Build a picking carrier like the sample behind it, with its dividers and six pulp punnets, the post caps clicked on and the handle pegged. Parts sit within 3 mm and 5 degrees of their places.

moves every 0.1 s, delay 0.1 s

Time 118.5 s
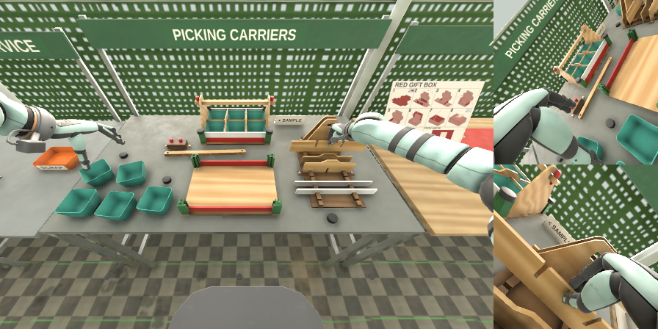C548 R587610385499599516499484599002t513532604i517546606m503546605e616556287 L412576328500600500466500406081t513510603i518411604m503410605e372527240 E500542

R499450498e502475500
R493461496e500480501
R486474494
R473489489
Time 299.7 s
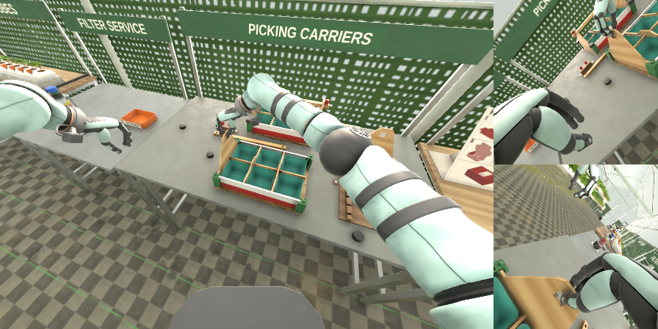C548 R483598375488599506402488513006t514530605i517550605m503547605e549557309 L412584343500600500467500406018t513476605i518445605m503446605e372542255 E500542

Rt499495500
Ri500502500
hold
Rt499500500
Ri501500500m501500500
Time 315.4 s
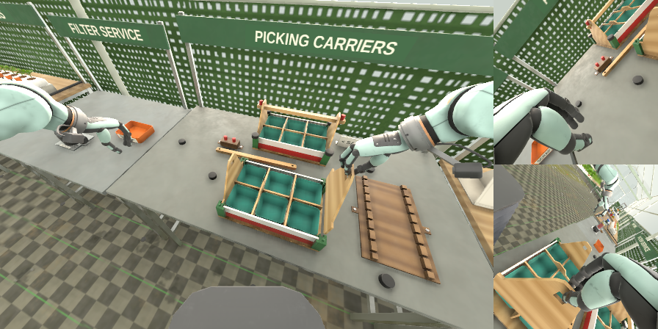C548 R564578315498600508404496528001t513533605i518547606m503547606e633528251 L412585344500600500467500406018t513476605i518445605m503446605e372542255 E500542

R501504497501501501500
R501504498501502501500
R501505499
R500505499
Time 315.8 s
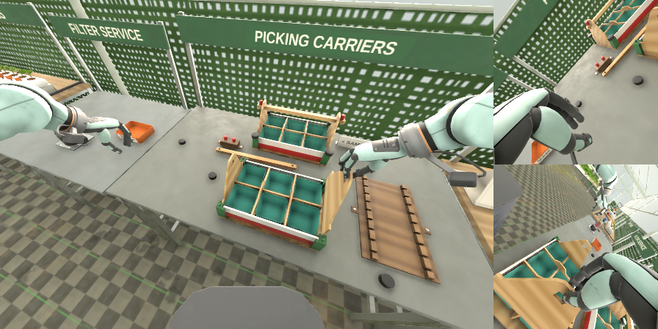C548 R564581315497600509405494529001t513533605i518547606m503547606e633529250 L412584344500600500467500406018t513476605i518445605m503446605e371542256 E500542

R500504499
R501502498
R502501497501500500500
R502501496
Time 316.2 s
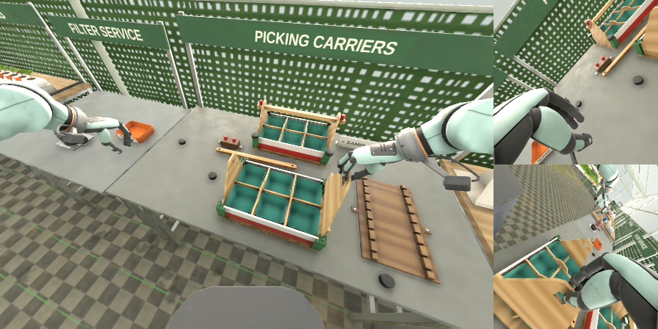C548 R565583315497600509405494529001t513533605i518547606m503547606e633529249 L412584344500600500467500406018t513476605i518445605m503446605e371542255 E500542

R500502496501499499500
R498501498
R498501500
R500501501499501501500
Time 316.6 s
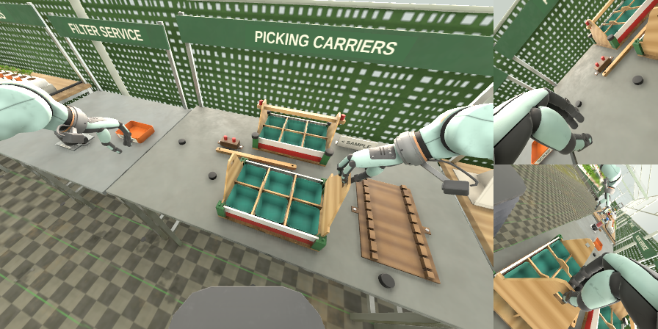C548 R564584314498599510404495528001t513533605i518547606m503547606e633529250 L412584344500600500467500406018t513476605i518445605m503446605e372542256 E500542

R501501503498501501500
R502501505497500501500
R502502505496500502500
R502502504496500502500
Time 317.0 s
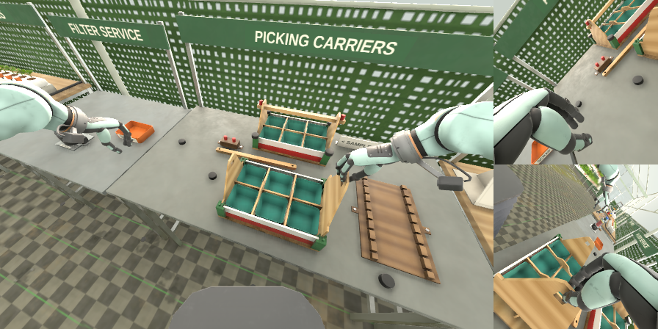C548 R565586316496600505405494529001t513533605i518547606m503547606e633530252 L412584344500600500467500406018t513476605i518445605m503446605e371542256 E500542

R502501504497500501500
hold
hold
R500498499
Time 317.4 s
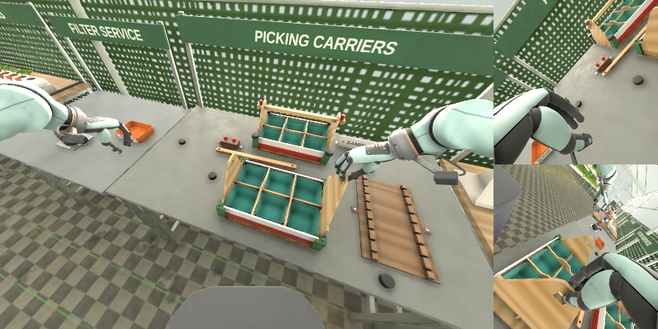C548 R565586318495600502405494530001t513533605i518547606m503547606e633531254 L412584344500600500467500406018t513476605i518445605m503446605e371542255 E500542

hold
hold
R500505499
R500512499
R501516499
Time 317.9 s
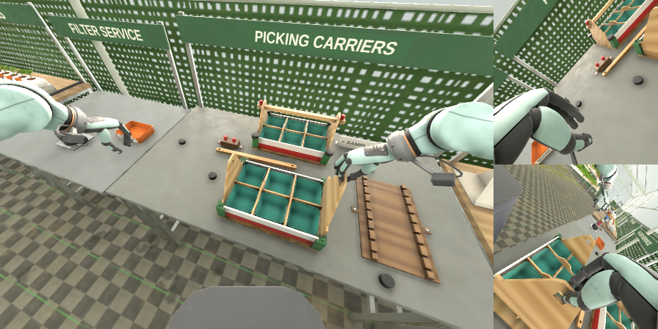C548 R565589318495600503405494530001t513533605i518547606m503547606e633532255 L412584344500600500467500406018t513476605i518445605m503446605e372542256 E500542

R500518498
R500517498
R500513499
R500507499
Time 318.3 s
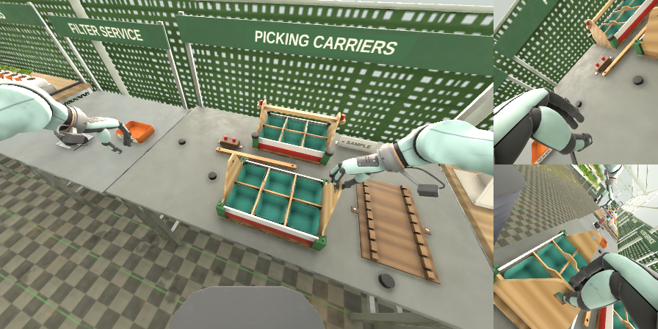C548 R565597318495600502405494530001t513533605i518547606m503547606e633535256 L412584344500600500467500406018t513476605i518445605m503446605e371542255 E500542

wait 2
Rt502511496i499494498m500496498
Rt501504499i500498499m500499499
Rt500499500i500501500m500501500
Rt500499500i500501500m500501500
Rt500498500i500502500m500502500
Rt500498500i500502500m500503500
Rt500494500i500505500m500505500
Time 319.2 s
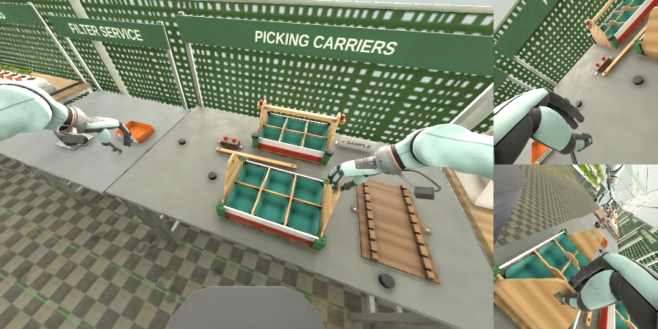C548 R565598318495600503405494530006t513531605i518549606m503549606e633535256 L412584344500600500467500406018t513476605i518445605m503446605e372542256 E500542

hold
hold
Ri500501500
hold
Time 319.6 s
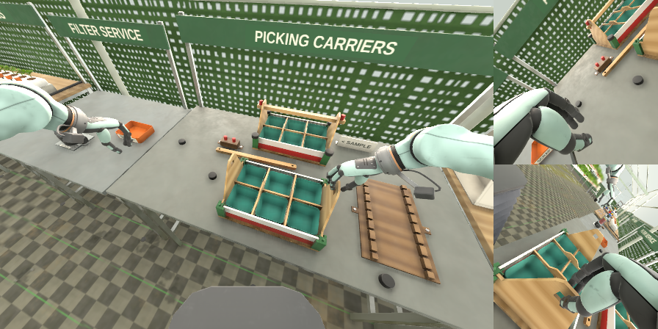C548 R565598318495600503405494530016t513525605i518553606m503553606e633535256 L412584344500600500467500406018t513476605i518445605m503446605e372542256 E500542

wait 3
R501490500t500496500i500504500m500504500
R504482502500502500500t500490500i500510500m500510500
R512483508500507499500t500485500i500515500m500515500
R521488514500511499500
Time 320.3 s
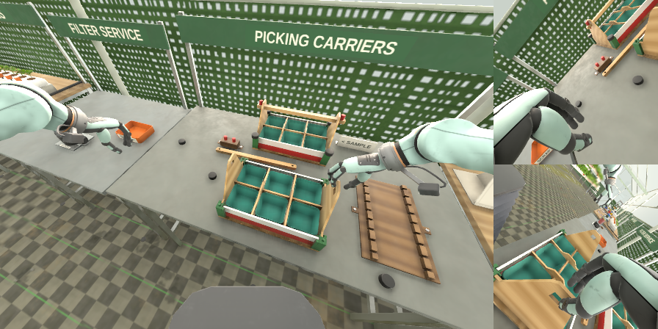C548 R567593319495600503406494532027t513519605i518560606m503560606e633533255 L412584344500600500467500406018t513476605i518445605m503446605e372542255 E500542

R528499520500515500500
R533510524499518500500
R535515525499519499500
R535515524500519499500e499502505
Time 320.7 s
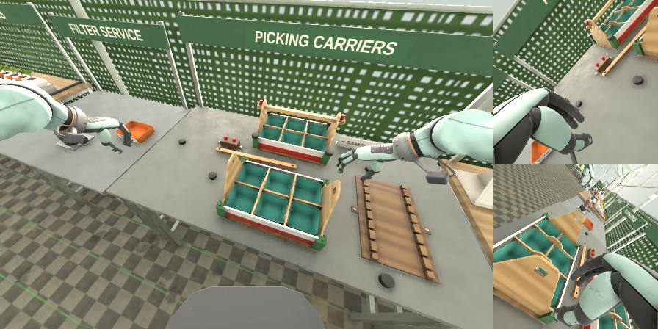C548 R580595329496600502416496554046t513510605i518569606m503569606e633534254 L412584344500600500467500406018t513476605i518445605m503446605e372542256 E500542

R535515524500519499500
R534515525500519498500
R534516525500519498500
R535516525500519499500
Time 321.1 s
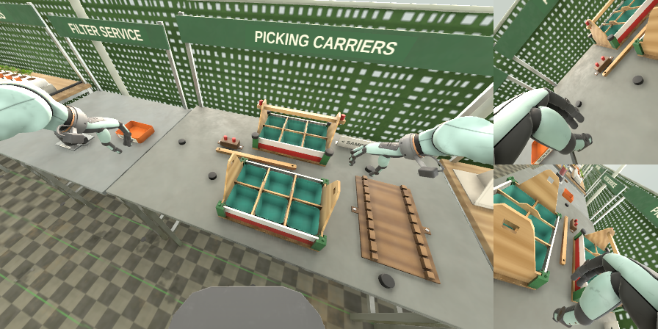C548 R595602340498600502435497576047t513510605i518569606m503569606e633536258 L412584344500600500467500406018t513476605i518445605m503446605e371542256 E500542

R535516525500519499500
R534516525500519499500
R534516525500519499500
R535516524500519499500
